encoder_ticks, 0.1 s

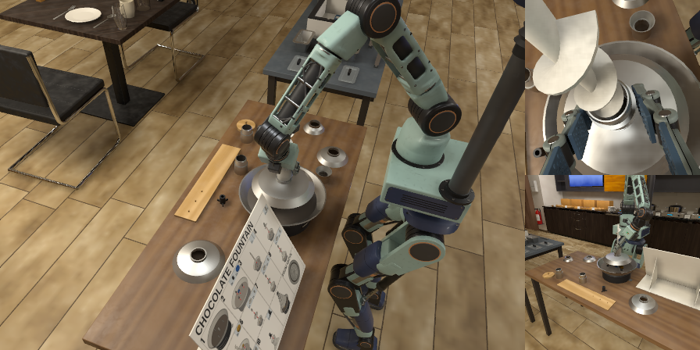R joints -28 36 13 111 -37 65 -25, 391 128 924, 0 -57 -82, -100 -1 0, 49. Torso joints 375. Base. Camera 166 1033 1777, 22 -69 -69, -94 -34 4
1729,2454,2195,3308,1622,2783,1764,49,375,0,0,2048

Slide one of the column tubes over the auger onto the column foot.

1727,2465,2192,3308,1618,2774,1771,40,375,0,0,2048
